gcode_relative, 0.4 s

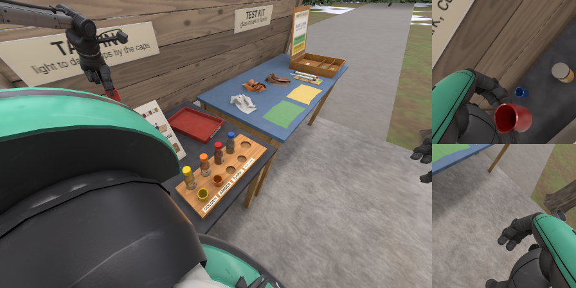R 519 -135 312, 0 0 -100, 99 14 0, 50, tips 15 14 124, 24 79 125, 6 79 126, -10 40 66, -21 39 59. L 159 734 329, -17 -15 -97, -14 -97 17, 33, tips 14 -21 124, 24 -70 126, 6 -68 125, -11 -43 56, -22 -42 51. Base. Head 45 45. Camera 73 58 584, 48 50 -72, 71 -71 -3

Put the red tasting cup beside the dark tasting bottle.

T1 G91 G1 X0.0 Y0.0 Z0.0 A0.0 B0.0 C0.0 S50.3
T2 G91 G1 X49.8 Y-45.1 Z11.4 A-0.1 B-0.1 C-16.1 S18.2
